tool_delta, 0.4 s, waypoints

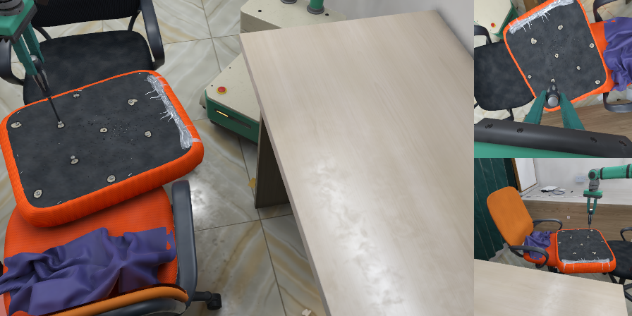R -514 807 923, 0 100 0, -13 0 -99, 35. Camera 1684, 1 79 61, 100 -1 0

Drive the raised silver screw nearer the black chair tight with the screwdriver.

R499500504500500425491
